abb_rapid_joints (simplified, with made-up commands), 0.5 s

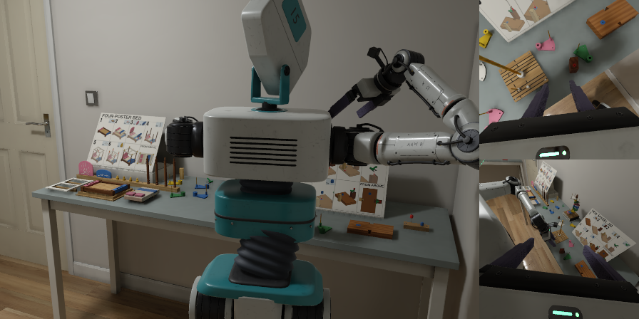R joints 81 137 -16 141 -14 67 -14, 218 -214 1269, 61 52 -60, 66 -75 3, 128. L joints 85 21 -103 118 -125 68 68, 410 -30 889, 35 -27 -90, -61 -79 0, 54. Torso joints 384. Base. Camera -1085 -113 1435, 96 16 -24, 17 -99 1
T_ROB_R: MoveAbsJ [81.0,137.2,-16.1,141.0,-14.3,67.4,-14.1], v10, fine, tool0;
T_ROB_R: g_MoveTo 128.0;
T_ROB_L: MoveAbsJ [85.1,20.8,-102.5,118.0,-125.2,68.2,67.8], v10, fine, tool0;
T_ROB_L: g_MoveTo 53.9;
Set_torso [384.2];
Set_base [0.0,0.0,0.0];

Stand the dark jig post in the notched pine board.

T_ROB_L: MoveAbsJ [84.9,10.2,-101.2,108.4,-122.6,68.1,66.1], v150, fine, tool0;
